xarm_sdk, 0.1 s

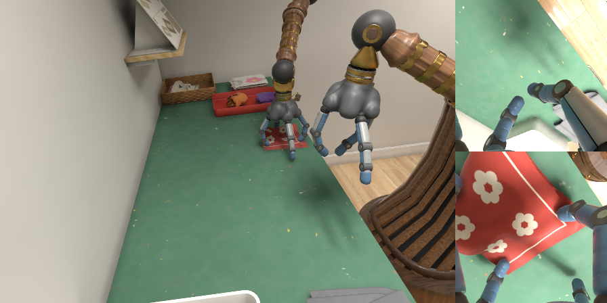R 631 -118 19, 0 0 -100, -3 100 0, 195, tips 0 -128 170, 67 -1 178, 0 125 171, -67 -1 178. L 591 294 219, 18 0 -98, -98 -3 -18, 16, tips 0 6 176, 139 0 161, 0 -30 179, -140 0 160. Base. Camera 867 926 644, 0 -85 -52, -99 7 -10
right.set_servo_cartesian([631.1, -118.5, 19.3, 180.0, -0.1, -178.5])
right.set_gripper_position(850)
right.move_thumb(0.0, -127.6, 169.9)
right.move_index(66.8, -1.4, 178.4)
right.move_middle(-0.1, 125.2, 170.7)
right.move_ring(-67.5, -1.2, 178.4)
left.set_servo_cartesian([590.5, 294.5, 218.8, -169.7, -0.1, -88.4])
left.set_gripper_position(70)
left.move_thumb(0.0, 5.8, 176.0)
left.move_index(139.5, 0.2, 160.8)
left.move_middle(0.0, -30.0, 178.6)
left.move_ring(-140.4, -0.1, 160.4)
base.move(0.0, 0.0, 0.0)

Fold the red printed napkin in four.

right.set_servo_cartesian([629.2, -117.7, 23.9, 179.8, -0.2, -178.5])
right.move_thumb(0.0, -127.5, 170.0)
right.move_index(68.3, 0.3, 179.2)
right.move_middle(-0.2, 125.0, 170.4)
right.move_ring(-68.2, 0.3, 179.1)
left.set_servo_cartesian([590.5, 294.4, 218.9, -169.7, -0.1, -88.4])
left.set_gripper_position(69)
left.move_thumb(0.0, 5.7, 176.0)
left.move_index(140.0, 0.2, 160.3)
left.move_ring(-139.9, -0.1, 160.0)
base.move(0.0, 0.2, 0.0)
